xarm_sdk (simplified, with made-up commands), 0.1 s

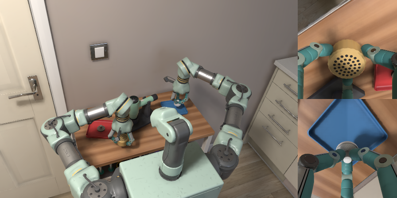R 560 -330 897, 7 -1 -100, 19 -98 3, 6, tips 0 -12 146, 10 6 146, -9 4 146. L 414 31 875, 5 -2 -100, 1 100 -2, 49, tips 0 32 146, 28 -16 146, -29 -17 146. Base. Camera -346 254 1821, 69 -31 -66, -36 -93 6
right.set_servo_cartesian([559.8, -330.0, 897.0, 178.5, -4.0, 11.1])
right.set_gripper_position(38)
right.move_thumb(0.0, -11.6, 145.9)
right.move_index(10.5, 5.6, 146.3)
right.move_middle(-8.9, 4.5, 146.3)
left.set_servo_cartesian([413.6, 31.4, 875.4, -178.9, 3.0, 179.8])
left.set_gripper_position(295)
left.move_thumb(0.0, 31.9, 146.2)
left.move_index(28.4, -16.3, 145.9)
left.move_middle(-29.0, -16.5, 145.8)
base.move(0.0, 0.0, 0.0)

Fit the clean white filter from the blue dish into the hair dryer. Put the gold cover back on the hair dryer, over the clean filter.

right.set_servo_cartesian([558.0, -302.5, 948.8, 173.9, -12.4, 16.3])
right.set_gripper_position(0)
right.move_thumb(0.0, -2.5, 141.4)
right.move_index(-2.9, -1.8, 138.5)
right.move_middle(4.4, -2.0, 138.8)
left.set_servo_cartesian([418.0, 32.8, 907.3, -175.1, 7.3, 189.6])
left.set_gripper_position(208)
left.move_thumb(0.0, 22.0, 143.2)
left.move_index(16.0, -9.5, 141.7)
left.move_middle(-16.1, -8.9, 141.6)
